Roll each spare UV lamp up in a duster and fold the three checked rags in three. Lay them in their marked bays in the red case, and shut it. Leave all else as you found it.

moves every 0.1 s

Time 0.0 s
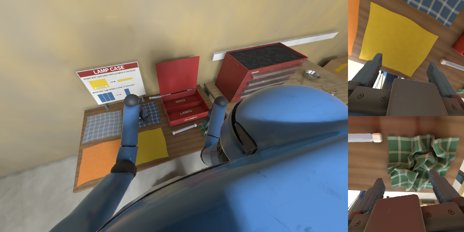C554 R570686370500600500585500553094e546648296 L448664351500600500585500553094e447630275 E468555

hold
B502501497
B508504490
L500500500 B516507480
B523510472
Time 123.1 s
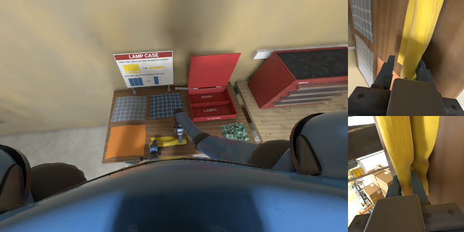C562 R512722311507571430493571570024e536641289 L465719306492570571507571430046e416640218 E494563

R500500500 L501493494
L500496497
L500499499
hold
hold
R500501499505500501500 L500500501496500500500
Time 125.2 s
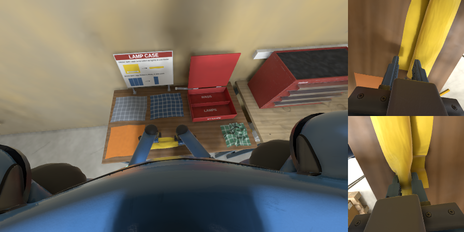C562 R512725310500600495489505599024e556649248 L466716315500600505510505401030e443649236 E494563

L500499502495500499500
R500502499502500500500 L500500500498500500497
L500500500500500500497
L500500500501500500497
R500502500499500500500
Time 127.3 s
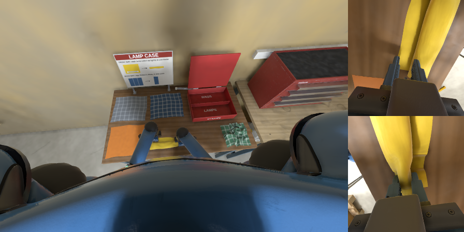C562 R512725310500600500489500599028e558648246 L466716316500600500510500401027e443649239 E494563

hold
hold
hold
hold
R500494499
R500488499
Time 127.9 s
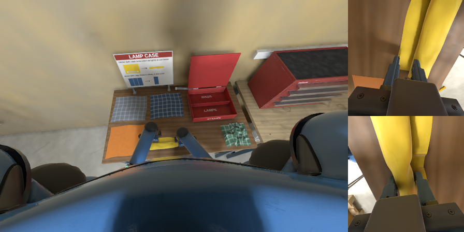C562 R512723309500600500489500599040e558648246 L466716315500600500510500401027e443649239 E494563

R501486499
R500486500500500500494
R497488504
R494491508499500499489
R490494513
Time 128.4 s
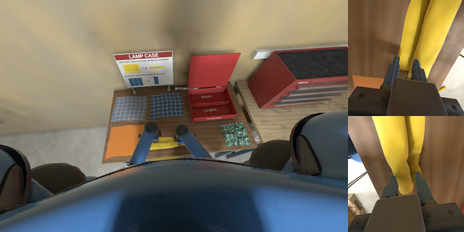C562 R511717312500600500489500599031e558649247 L466716316500600501510500401027e443649239 E494563

R486496516500500500489
R486498517
R488499515
R493499509
hold
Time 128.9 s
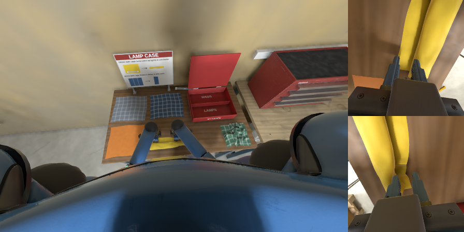C562 R505716319500600500489500599027e552649255 L466716315500600500510500401027e444649239 E494563

hold
hold
hold
R499500500500504500500 L500500500500496500500
R499500500500508500500 L499500500500492500503
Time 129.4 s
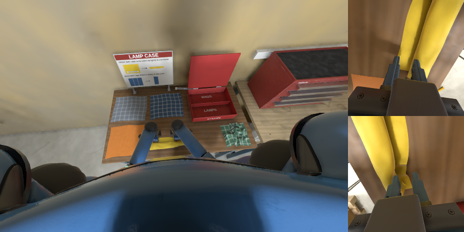C562 R505716319500600500493500600027e552649255 L466716316500600501514500401027e443649239 E494563

R499500500500510500500 L499500500500490500500
R499500499500512500500 L499500500500488500500
R499500499500513500500 L499500500500487500500
R500500500500514500503 L499500500500486500500
R499500500500515500500 L499500500500485500500
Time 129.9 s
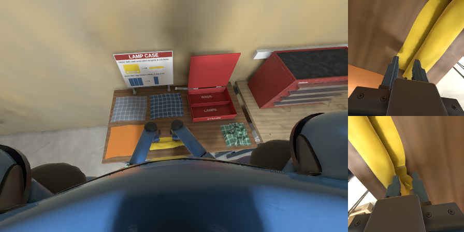C562 R504716319500600500518500598027e552649255 L466716316500600501538500408030e443649239 E494563

R499500500500516500500 L499500501500485500500
R499500500500516500500 L499500501500484500500
R499500500500517500500 L499500500500483500500
R499501499500518500500 L498501500500482500500
R499501499500518500500 L498501500500482500503
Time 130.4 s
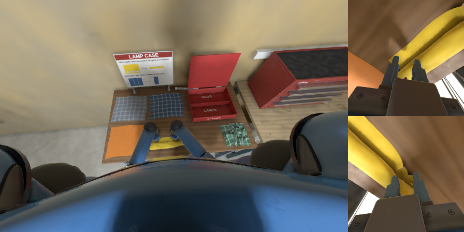C562 R504717318500600500549500587030e552649255 L465717316500600501566500425030e444649239 E494563

R499501499500518500503 L499501500500482500500
R499501500500519500500 L500501500500481500500
R500501500500519500500 L499501500500481500500
R500501499500519500504 L499501500500481500500
R499501499500519500500 L499501500500481500500
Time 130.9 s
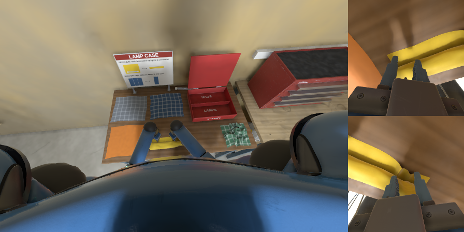C562 R503717318500600500577500564034e552649255 L465717316500600501589500453033e444649239 E494563

R499501499500519500500 L500501500500481500500
R500501499500518500500 L500501501500481500500
R500502499500518500500 L500502501500482500503
R500502499500518500500 L499502500500483500500
R500502500500517500503 L499502500500483500500
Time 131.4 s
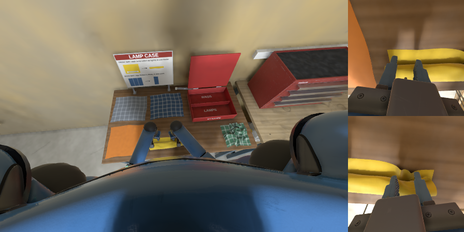C562 R503718318500600500594500533034e552649255 L464718316500600501599500487036e444649239 E494563

R500503499500514500500 L500503500500486500500
R500504499500510500500 L500504501500490500500
R500506499500507500500 L500505501500493500500
R500507500500506500500 L500507500500494500500
R500508500500505500500 L500508500500495500500
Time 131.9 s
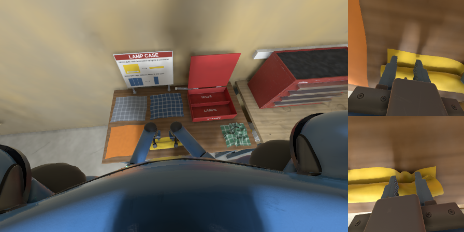C562 R503721318500600500599500517037e552649255 L464722316499600500600501504036e444649240 E494563

R500509499500505500500 L500509500500495500500
R500508499500504500500 L500508501500496500500
R500506499500503500500 L500506500500497500500
R500503500 L500503500
hold
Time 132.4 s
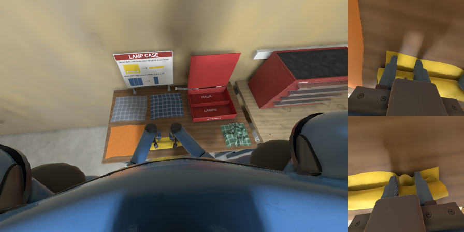C562 R503725317500600500599500511037e551649256 L464725317499600500600501510036e444649241 E494563

hold
R500500500 L500501500
R500503500 L500504500
R500505500 L500507500
R500502500 L500506500
R500499500500500500497 L500504500
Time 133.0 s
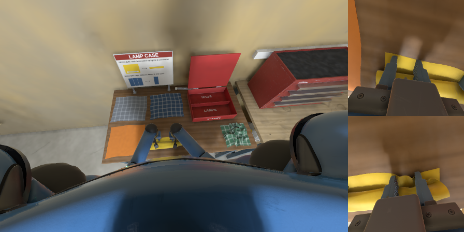C562 R503726317500600500599500511037e551649256 L464727317500600500600500510036e444649242 E494563

R500500500500500500496 L500503499
R500501500500500500509
hold
hold
R500501500 L500502499
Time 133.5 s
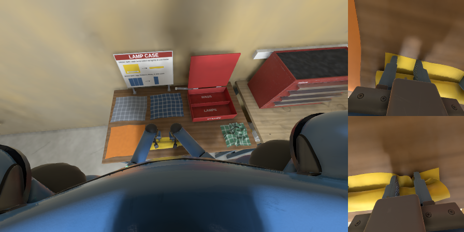C562 R503726317500600500599500511035e551649256 L464727317500600500600500510036e444649242 E494563

hold
R500501500
hold
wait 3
R500500500500500500490 L500502499500500500490
R500500500500500500490 L500502499500500500490
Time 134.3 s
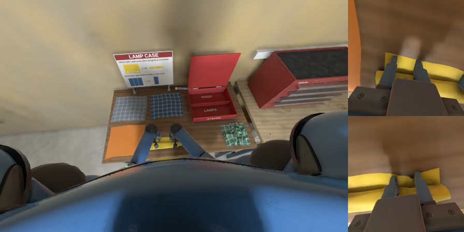C562 R503727317500600500599500511036e551649256 L464727317500600501600500510036e444649242 E494563

R500501500500500500490 L500503499500500500490
hold
R500501501500500500503 L500502499
L500502499499500500503
R500501500500500500490 L500503499499500500493
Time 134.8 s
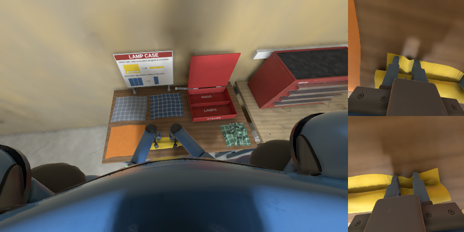C562 R503727317501600500599499511029e551649256 L464727317500600501600500510029e444649242 E494563

R500501500500500501490 L499503499500500500490
R500501500500500500490 L499502499500500500490
L500502499500500500490
hold
R500501500500500501503 L499503499
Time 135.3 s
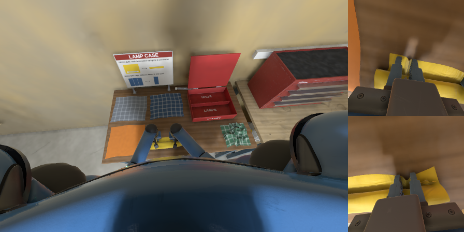C562 R503727317501600500599499511019e551649256 L464727317500600501600500510019e444649242 E494563

R500501500500500501493 L499503499499500500492
L500502499
hold
hold
R499501500500500500503
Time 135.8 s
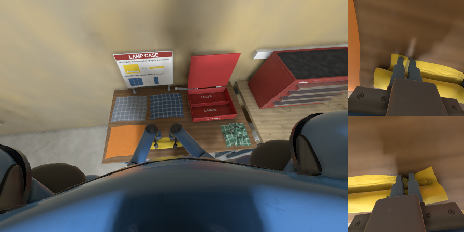C562 R503727317500600500599500511012e551649256 L464727317500600500600500510011e444649242 E494563

R500501500 L499503499500500500503
R501501500500500500496 L499502499500500500496
hold
R500501500
L499503499
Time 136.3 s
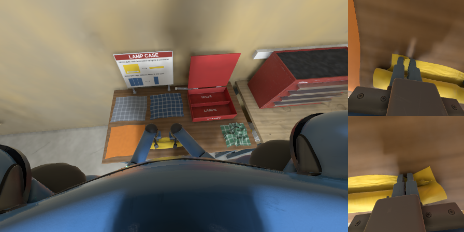C562 R503727318499600500599501511007e551649256 L465727317501600501600499510007e444649242 E494563

L498503499
hold
R502502499499500499495
hold
hold
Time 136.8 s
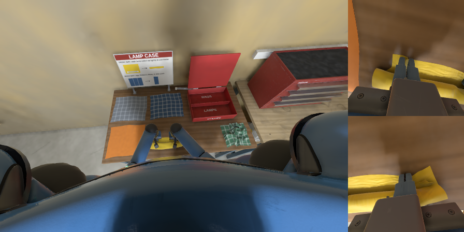C562 R502727318499600500599501511002e551649257 L465727317501600501600499510006e444649242 E494563

R504501500
hold
hold
R503502499
hold
hold
hold
R504501499
hold
hold
R503502500
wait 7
R504501499
hold
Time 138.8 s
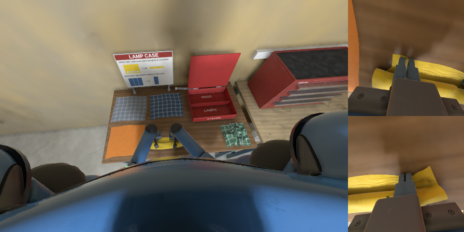C562 R502727318499600500599501511002e551649257 L465727317501600501600499510006e444649242 E494563

R503502500
hold
R504502499
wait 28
R502502499 L499502499
R501502499 L501502499
R500501499 L502503500
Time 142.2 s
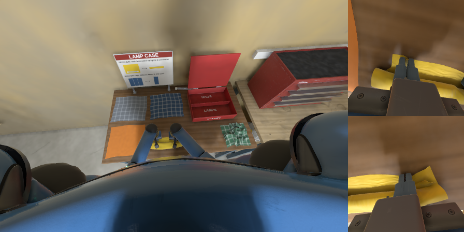C562 R502727317500600500599500511002e551649257 L465727317500600501600499510005e444649242 E494563

R499501499500500499500 L502502500500500501495
L502502499
R499501500
hold
hold
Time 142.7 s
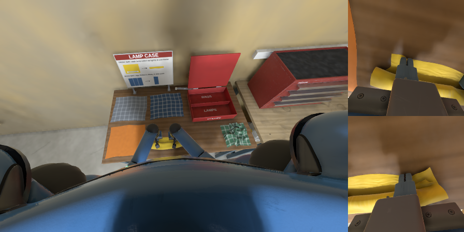C562 R502727317500600500599500511002e550649257 L466727317500600501600500510002e444649242 E494563

hold
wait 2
R499499504 L499500504
R498497509 L499498508499499500500
R498496513500501501500 L499496512
R498496515 L499496515
